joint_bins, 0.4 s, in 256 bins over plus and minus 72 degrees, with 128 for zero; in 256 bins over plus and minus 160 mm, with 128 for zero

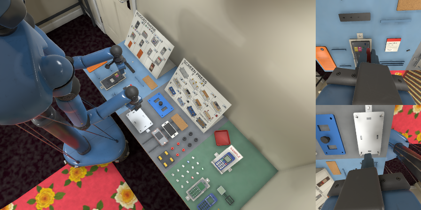R joints 12 -12 125 0 -112 69, 367 -271 135, 0 0 -100, -99 -15 0, 0. L joints -26 7 98 0 -104 14, 464 41 97, 0 -1 -100, -21 -98 1, 14. Torso joints 792. Base. Camera 151 -775 1407, 25 31 -92, 79 -62 0

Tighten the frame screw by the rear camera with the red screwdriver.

128 128 128 128 128 128 1 127 128 128 128 128 64 1 128 128 128 128
